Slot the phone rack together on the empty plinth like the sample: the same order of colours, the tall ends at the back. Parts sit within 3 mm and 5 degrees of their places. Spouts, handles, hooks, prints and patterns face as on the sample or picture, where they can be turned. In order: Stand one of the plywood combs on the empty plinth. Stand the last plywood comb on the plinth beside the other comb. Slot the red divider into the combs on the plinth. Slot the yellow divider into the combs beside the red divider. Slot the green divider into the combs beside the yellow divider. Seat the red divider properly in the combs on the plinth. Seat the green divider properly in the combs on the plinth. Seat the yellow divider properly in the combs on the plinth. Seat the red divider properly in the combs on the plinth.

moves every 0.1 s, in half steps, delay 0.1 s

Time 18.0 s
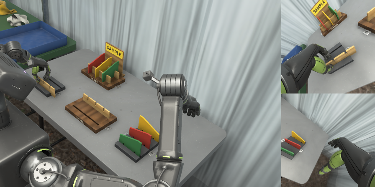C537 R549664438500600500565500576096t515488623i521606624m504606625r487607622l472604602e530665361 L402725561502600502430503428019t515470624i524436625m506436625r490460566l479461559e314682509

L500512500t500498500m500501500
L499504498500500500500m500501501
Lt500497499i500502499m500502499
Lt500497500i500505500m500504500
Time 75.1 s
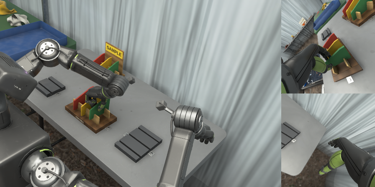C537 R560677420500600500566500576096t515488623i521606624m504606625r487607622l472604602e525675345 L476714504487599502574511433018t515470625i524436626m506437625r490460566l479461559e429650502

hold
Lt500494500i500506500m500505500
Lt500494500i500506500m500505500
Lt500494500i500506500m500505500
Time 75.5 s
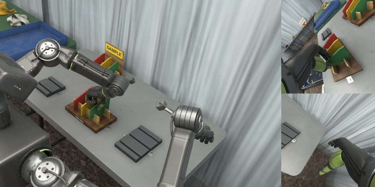C537 R560677420500600500565500576096t515488623i521606624m504606625r487607622l472604602e525675345 L476713504487599502574511433006t515464625i524443626m506442626r490460566l479461559e429650502

Lt500499499i500506499m500506499
Lt501493498i499504499m500502499
Lt502483494i498507497m500505497r500500498l500500498
Lt503475490i497510495m500508495r500500497
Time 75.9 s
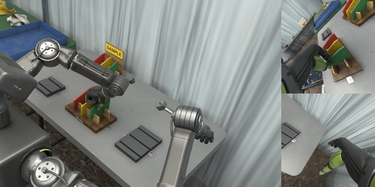C537 R560677420500600500565500576096t515488623i521606624m504606625r487607622l472604602e525675345 L476713504487599502574511433002t515463625i524446626m506445626r490460566l479461559e429650502

Lt503474489i497512494m499510494r500500497l501500497
Lr500500497
Li497513495r500500497l501499498
Lt503476490r500500497l500500498
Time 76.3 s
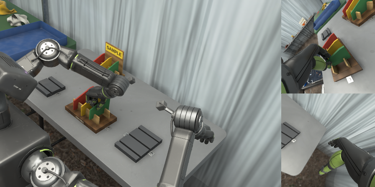C537 R560677420500600500566500576096t515488623i521606624m504606625r487607622l472604602e525675345 L476714504487599502574511433000t515461625i524446626m505445625r490460561l479460555e429650502

L496500501
L497502502r500500497l500500498
L496506501502500499500
L494508499503500498500r500499498l500499498e502510506
L494510495505502497500e499512508
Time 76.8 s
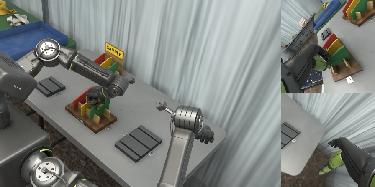C537 R560676420500600500566500576096t515488623i521606624m504606625r487607622l472604602e525675345 L476714504488599503574511434000t515461625i525446626m505445625r491460558l479460553e429650503

L494510495507502495500e499512508
L494508495504500495500r499499499l500499499
L494508495
L495508496502500499500
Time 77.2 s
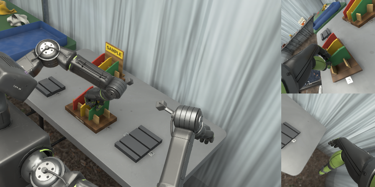C537 R560677420500600500565500576096t515488623i521606624m504606625r487607622l472604602e525675345 L475715503491599507574511434000t515461625i525446626m505445625r490459557l478459552e428651505

Lm500510495r500499499
L498504497
hold
hold
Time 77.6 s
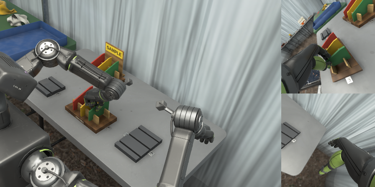C537 R560677420500600500565500576096t515488623i521606624m504606625r487607622l472604602e525675345 L475715503492599508574512434000t515461625i525446626m506445625r490458556l478458551e428651505

L496508498
L497510500
L497510500498500501500
L497512500
